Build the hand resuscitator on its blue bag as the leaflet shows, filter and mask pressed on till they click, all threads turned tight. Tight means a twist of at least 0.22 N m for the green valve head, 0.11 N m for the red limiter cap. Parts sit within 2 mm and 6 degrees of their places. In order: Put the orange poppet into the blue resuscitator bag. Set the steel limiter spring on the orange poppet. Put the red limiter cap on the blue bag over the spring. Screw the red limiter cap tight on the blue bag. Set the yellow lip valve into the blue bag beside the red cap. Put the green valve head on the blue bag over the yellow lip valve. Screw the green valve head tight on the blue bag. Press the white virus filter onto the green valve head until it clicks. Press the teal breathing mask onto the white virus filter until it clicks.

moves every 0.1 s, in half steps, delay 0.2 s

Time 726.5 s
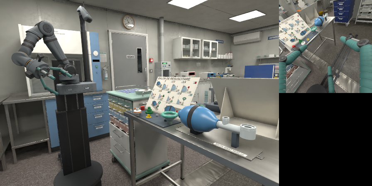C508 R391511456584550479501460409128e350427501

hold
B501500501
B502500505
B504500511
B507500516
B510500521
B512499527
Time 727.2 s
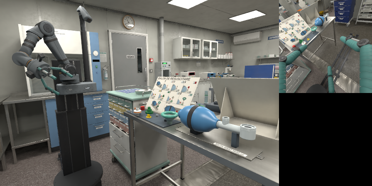C508 R394511457584550480503460409128e353427500

B515499532
B518499536
B521498541
B524497546
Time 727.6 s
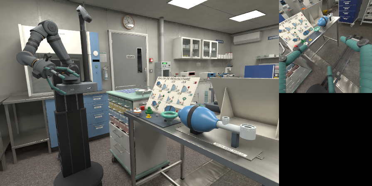C508 R406511456585550487511460409128e363427495

B528496551
B531494555
B535491558
B539489562
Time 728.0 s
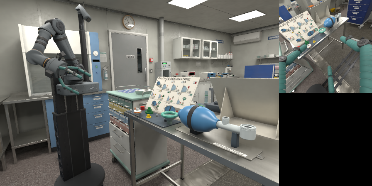C508 R431511456586551502525460412128e381427488

B542486566
B544482569
B548479573
B551475576
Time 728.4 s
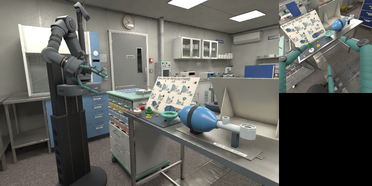C508 R456511456585551516540460418128e404427478

B552469578
B553464581
B554459582
B553454584
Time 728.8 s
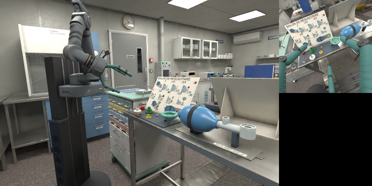C508 R492511458578551538560460431128e432427466

B552450586
B550446586
B547441586
B543437587
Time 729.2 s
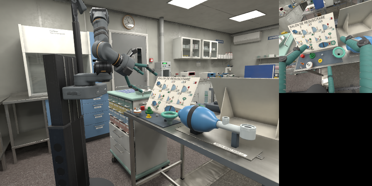C508 R521511462565551556576460448128e461427455

B539434588
B534433586
B529432586
B524432585
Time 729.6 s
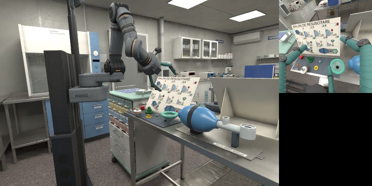C508 R540511466551551570585460467128e487427444

B519433584
B514435582
B510437581
B506440578
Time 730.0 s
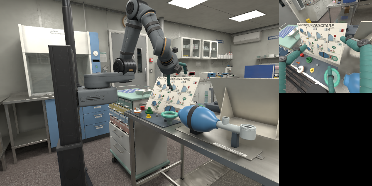C508 R555511473529551581591460492128e507427437

B501443575
B498447572
B496451569
B494456566
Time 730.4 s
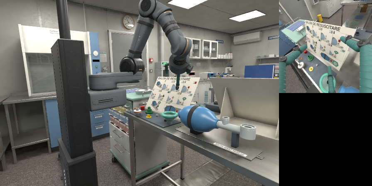C508 R558511478512551585591460511128e519427433

B492461562
B491466559
B491469555
B491473550
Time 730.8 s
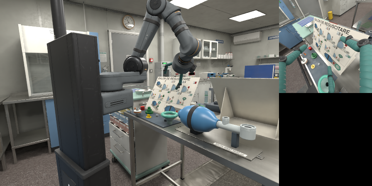C508 R554511484494551586586460530128e525427432

B491477545
B492481540
B492484536
B493487531
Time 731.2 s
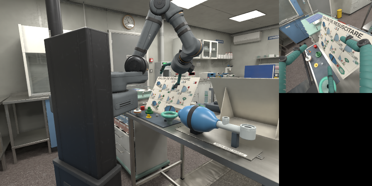C508 R548511488482551584581460542128e527427432

B495489526
B496491521
B496494516
B497497510
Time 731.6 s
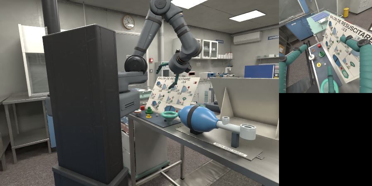C508 R544511490476551583578460548128e526427432

B499498505
hold
hold
hold
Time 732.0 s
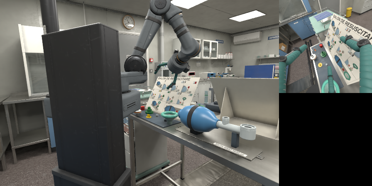C508 R542511490473551582577460550128e526427432

hold
hold
hold
R500502500
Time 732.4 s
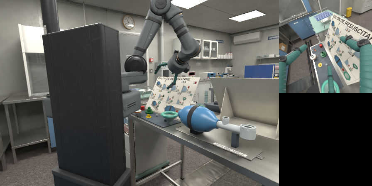C508 R542511490473551582577460550128e526427432

R500512500e500512500
R500526500e500528500
R500540500e502540499
R500552500e507546499
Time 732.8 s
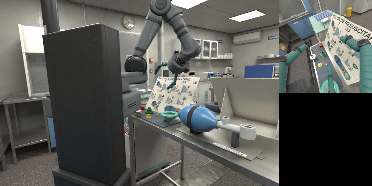C508 R542513490473551582577460550128e527430432

R500552500e508546501
R500544500e503542500
R500538500e497538500
R500538500e497540500
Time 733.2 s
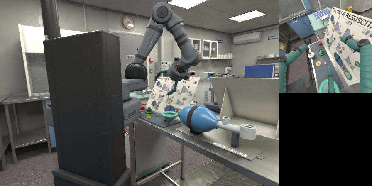C508 R542525490473550582577460550128e528439432

R500538500e496540501
R500528500e488536502
Re490520500
R500502500
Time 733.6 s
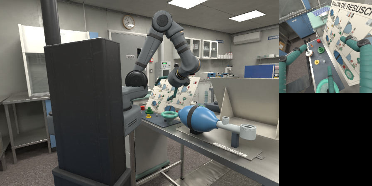C508 R542532490473550582577460550128e527448432

hold
hold
hold
R483498511499500498460
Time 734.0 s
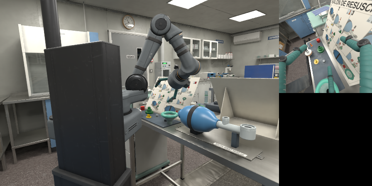C508 R542532490473550582577460550128e526448432

R465496526496502498460
R445500543490504498460
R434508552482506497460e397484548
R428516557474508493460e371486557
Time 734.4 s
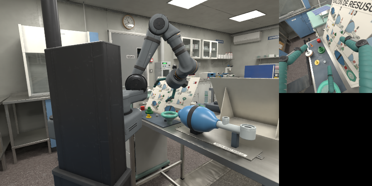C508 R537532494475552581577460550118e518446436

R425524557469508487460e360488550
R430530550466510484460e368490538
R439532545466510484460e387492526
R442532543466510484460
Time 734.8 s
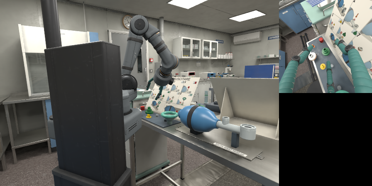C508 R522536506483569570577465553082e491444447

R440534544466512484460
R440534544466512487468
R440532544466510489500
R448530540465508492500
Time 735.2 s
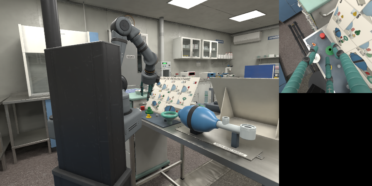C508 R509543515496586551578471555046e474443451

R454526535465508498500
R457526530464508501500
R459530526463506502500
R462534523466506502500
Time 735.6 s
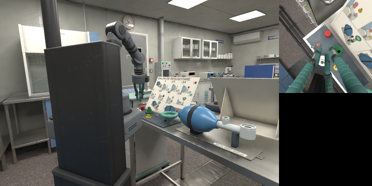C508 R498549524501596527580483557028e471447464

R468538521470504501500
R477542513480502501500
R488540507491500502500
R494524502497500503500
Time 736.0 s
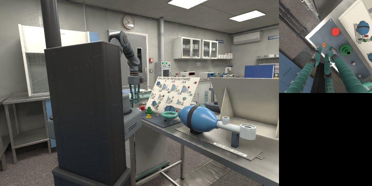C508 R490557529501600503582498557028e471455480

hold
hold
hold
R504510499
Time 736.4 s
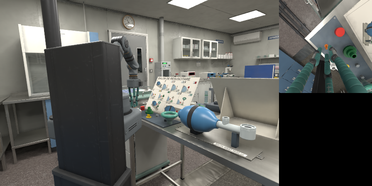C508 R489561529500600500582501557028e472457482

R507522499502500499500
R506526501
R500524500
R498516501
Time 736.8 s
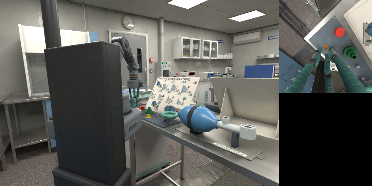C508 R490564529500600500582500557028e473458483

R500510500
R500506500
hold
hold
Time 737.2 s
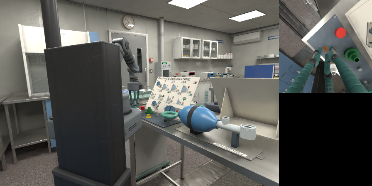C508 R490567529500600500582500557028e473459485

R500498500500500500479
hold
hold
hold
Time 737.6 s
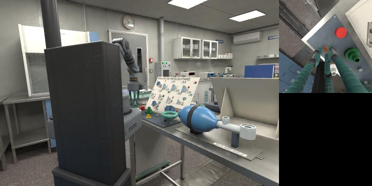C508 R490567529500600500582500557024e473459484

hold
hold
hold
hold
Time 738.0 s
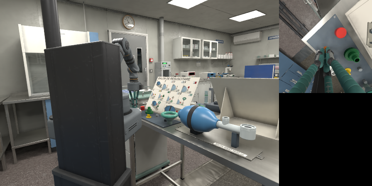C508 R490567529500600500582500557007e473459484

R500498500500500500497
R500490500
R500478500
R500464500
R500456500
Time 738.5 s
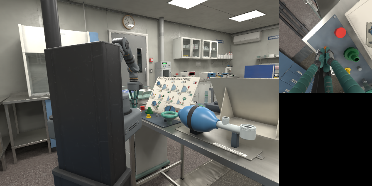C508 R490565529500600500582500557006e473458483

R500462500
R500474500
hold
hold
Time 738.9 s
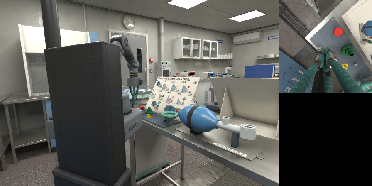C508 R490557529500600501582500557006e472455480

hold
R506484492
R516466482504502499500
R531460462513506494500
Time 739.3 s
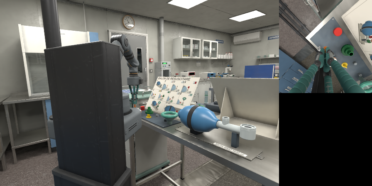C508 R490556529500600500582500557006e472455480

R542464445520510489500
R549470437524512485500
R555476434526512481500
R556478433523512478500
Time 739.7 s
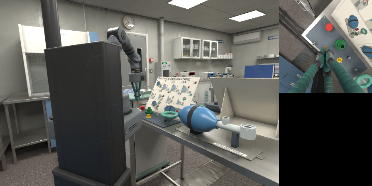C508 R499548518508599514585486550006e469446463

R560478428521514478500
R563478422513516481500
R566478417503518485500
R566478417495518491500e480500475
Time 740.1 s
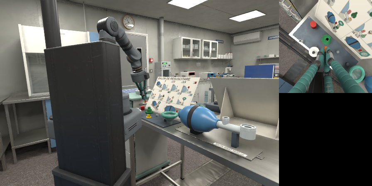C508 R513543500526592529586465536006e461442445

R567478414491518495500e485500489
R564476414491518495500e493500495
R565476413491518495500
R565476413490518498500
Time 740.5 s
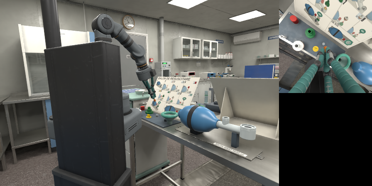C508 R527538482533592521589462526006e457442441

R568476413490518498500
R568478413490518498500
R567476411490518498500
R565476413492518496500
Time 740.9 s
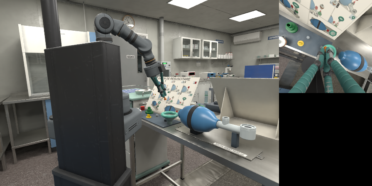C508 R541533463537592511591461517006e460442441

R565478413492518496500
R564480411492518496500
R564482414493516498500
R564484414493516498500
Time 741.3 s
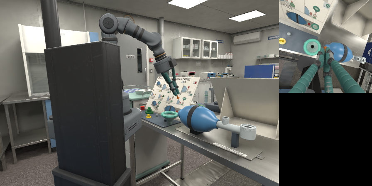C508 R553529447540592503591460508006e468442443

R564486411494518499500
R563490412497518505500
R561492414499516511500
R559498421501514520500
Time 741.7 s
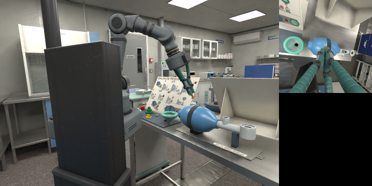C508 R568525426537593494593463496006e482442442

R554502424503514529500
R550504428507512533500
R548508432510512531500
R546514434510510528500
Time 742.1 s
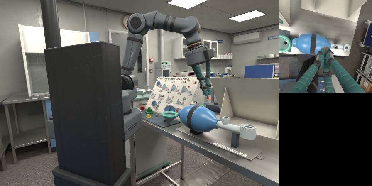C508 R579525410515599495598485486006e509446433

R545520438508508522500
R534526454506506513500
R521526472502502506500
R507514489
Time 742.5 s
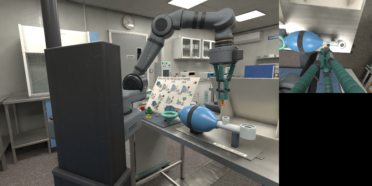C508 R587529398500600500598500480006e532453421

R502504499
hold
hold
hold
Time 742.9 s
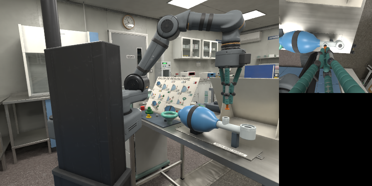C508 R588531397500600500598500481006e534454420

R497504500
R497506500
R496506498
R496506498
R496506498
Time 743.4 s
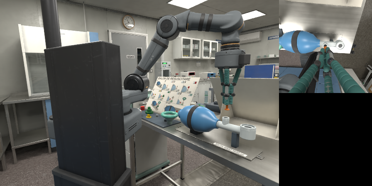C508 R588532397500600500598500481006e533454420

R497508500
R497510500
R498510501
R500510500
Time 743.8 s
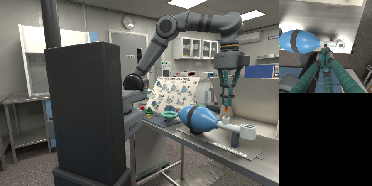C508 R587534397500600500598500481006e533454420

R500510500
R500512500
R500512500
R500512500
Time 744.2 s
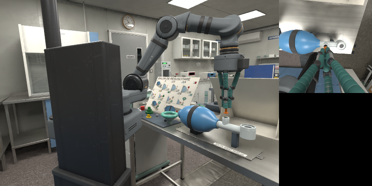C508 R587536397500600500598500481006e533454420

R500512500
R500512500
R500510500
R500510500
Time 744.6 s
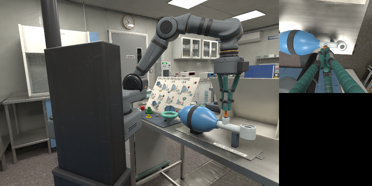C508 R587538397500600500598500481006e533455420

R500510500
R500510500
R500512500
R500512500
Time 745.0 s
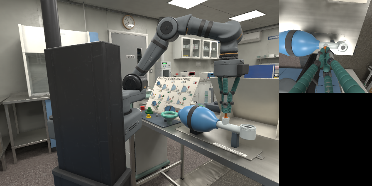C508 R587541397500600500598500481006e534456420

R500512500
R500512500
R500510500
R500508500e503510500
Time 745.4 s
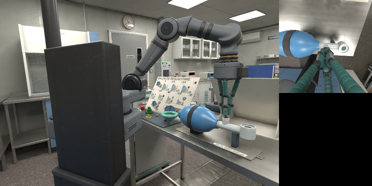C508 R587543397500600499598500481006e534456420

R500506500
R498506501
R500508500
R500508500501500502500
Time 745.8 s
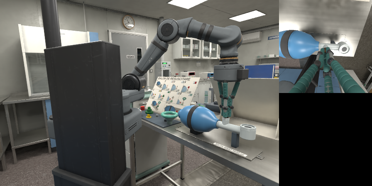C508 R587544397500600499598499481006e534457420

R500500500
R500500500500500500500
hold
hold
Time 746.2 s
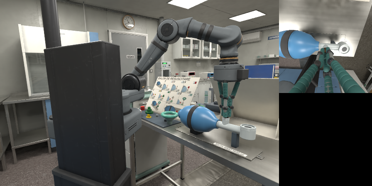C508 R587544396500600500598500481006e534457420

hold
hold
R500500500500500500517
hold
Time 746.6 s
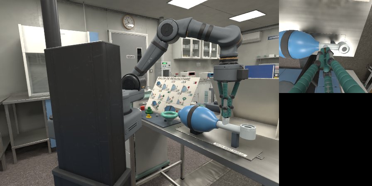C508 R587544397500600500598500481006e534457420

hold
hold
hold
hold
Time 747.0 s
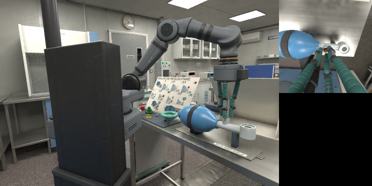C508 R587544397500600500598500481023e534457420

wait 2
R498480501
R497460505
R485444520496498493500
R471440537494496484509
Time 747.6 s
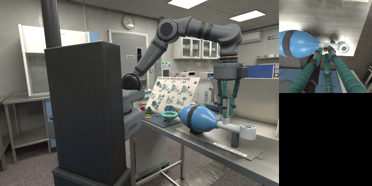C508 R586540397501600500598499481023e533456420

R456448554491494476500
R451464563489492470500
R451476566489490468500
R449482567492490468500
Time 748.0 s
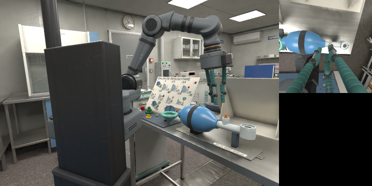C508 R577529409521598493597478487032e511447432

R444488574496490473500
R438494579498490478500
R435498582502488490500
R433504586506488498500
